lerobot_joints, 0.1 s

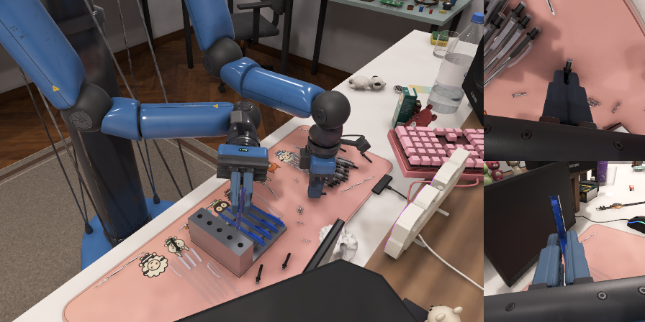R joints -47 12 76 -81 -97 -92, 513 -76 914, 62 -77 -16, -77 -64 8, 9. L joints -6 16 80 0 -96 -138, 533 169 778, 0 -1 -100, 59 -81 0, 4. Torso joints 674. Base. Camera 792 -404 1375, -50 58 -64, 76 65 1
{"right_j1.pos": -46.6, "right_j2.pos": 12.0, "right_j3.pos": 76.5, "right_j4.pos": -80.8, "right_j5.pos": -97.3, "right_j6.pos": -92.1, "right_grip.pos": 10, "left_j1.pos": -5.6, "left_j2.pos": 16.0, "left_j3.pos": 80.3, "left_j4.pos": 0.3, "left_j5.pos": -96.3, "left_j6.pos": -138.3, "left_grip.pos": 5, "t1.pos": 673.6, "forward.pos": 0.0, "left.pos": 0.0, "turn_left.pos": 0.0}

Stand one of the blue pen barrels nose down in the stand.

{"right_j1.pos": -45.6, "right_j2.pos": 14.9, "right_j3.pos": 67.2, "right_j4.pos": -87.0, "right_j5.pos": -99.4, "right_j6.pos": -82.4, "right_grip.pos": 0, "left_j1.pos": -5.9, "left_j2.pos": 16.7, "left_j3.pos": 78.1, "left_j4.pos": -0.1, "left_j5.pos": -94.4, "left_j6.pos": -143.4, "left_grip.pos": 0, "t1.pos": 673.7, "forward.pos": 0.1, "left.pos": 0.1, "turn_left.pos": 0.0}
